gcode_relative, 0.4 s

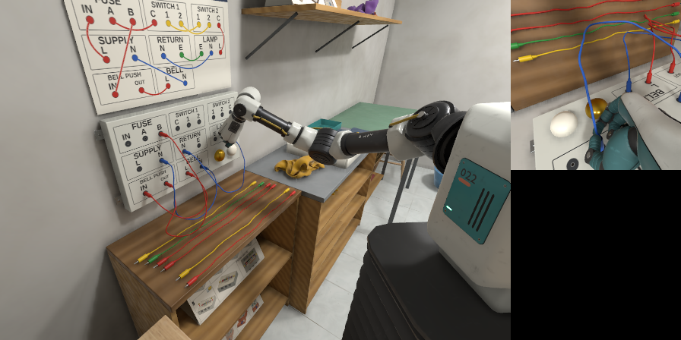R 493 -694 1028, 28 -81 -51, 40 58 -70, 0, tips 19 37 105, 19 53 107, 7 43 65, -10 41 57, -21 41 52. Base. Camera 423 307 1404, -4 -88 -47, -100 4 0

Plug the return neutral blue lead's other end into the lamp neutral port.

G91 G1 X1.3 Y-0.7 Z-1.0
M100 (middle) 0.0 1.0 -0.9
M100 (little) -0.5 1.2 -1.0
